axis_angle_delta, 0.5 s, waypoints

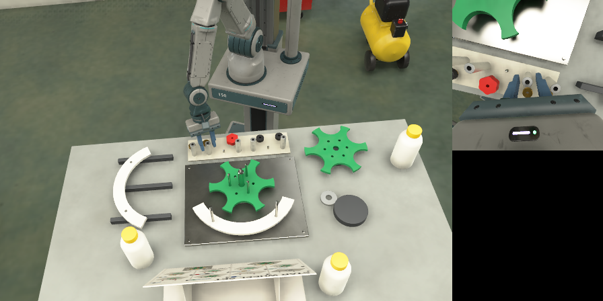R 446 -20 44, 18 16 -97, 66 -75 0, 34. Base. Camera 1307 450 1259, -56 -26 -79, -34 94 -7

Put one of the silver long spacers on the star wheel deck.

position: -0.1 0.0 -0.1; rotation: -0.29 -0.78 0.55 0.4; gripper: 0.0
base: 0.0 0.0 0.0
